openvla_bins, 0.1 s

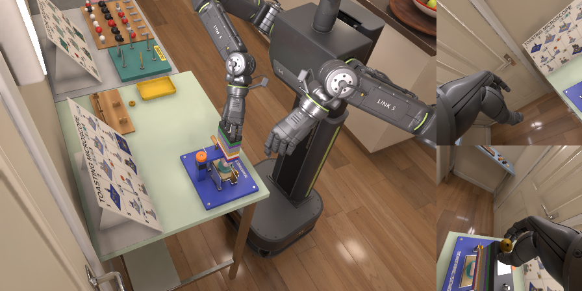R 53 -41 1084, -7 62 78, -11 77 -63, 31, tips 13 18 105, 20 61 106, 5 61 105, -9 34 52, -18 33 47. L 141 7 828, -6 64 77, 84 -38 39, 33, tips 13 -8 105, 12 -70 105, 5 -37 62, -9 -34 56, -18 -33 50. Base. Camera 1046, 6 -64 -76

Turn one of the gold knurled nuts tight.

127 129 128 130 105 99 97 128 128 128 128 128 128 128 128 128 128 128 128 129 128 129 128 128 128 128 128 128 103 128 128 128 128 128 128 128 128 128 128 128 128 128 128 128 128 128 128
